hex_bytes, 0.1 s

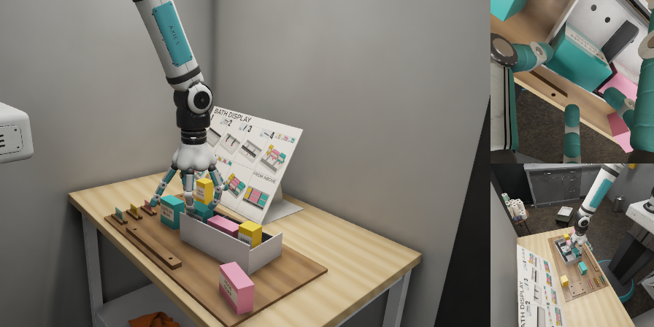R -106 392 872, 2 100 -1, 52 -2 -86, 67, tips 0 -43 147, 101 -33 140, 26 36 147, -22 31 145, -95 -31 143. Base. Camera 518, 1 32 95, 100 -4 0

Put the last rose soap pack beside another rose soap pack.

8018017F68008008009028008008008008008008008008008008008007D87F57E2800800800
